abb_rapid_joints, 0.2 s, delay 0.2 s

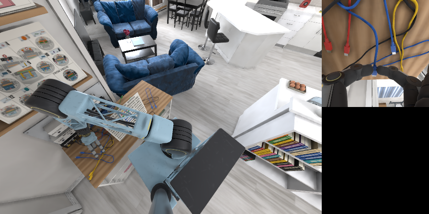R joints -40 64 -5 96 -123 -27 -28, 564 473 903, -13 29 -95, -97 -22 7, 7, tips 0 -17 159, 30 126 156, 0 13 161, -30 126 155. Torso joints 759. Base. Camera -7 159 1897, 41 -35 -84, -65 -76 0
MoveAbsJ [-39.6,63.7,-4.9,96.1,-122.9,-27.3,-27.6], vmax, fine, tool0;
g_MoveTo 6.7;
Set_thumb [0.0,-17.0,159.2];
Set_index [30.3,125.9,155.8];
Set_middle [0.0,13.0,160.5];
Set_ring [-30.3,125.7,155.5];
Set_torso [759.3];
Set_base [0.0,0.0,0.0];

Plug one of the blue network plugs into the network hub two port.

MoveAbsJ [-33.2,62.4,-2.9,99.3,-109.1,-18.3,-19.1], vmax, fine, tool0;
g_MoveTo 0.0;
Set_thumb [0.0,0.5,147.5];
Set_index [30.3,126.5,155.8];
Set_middle [0.0,-13.3,141.6];
Set_ring [-30.3,125.6,155.5];
Set_torso [760.2];
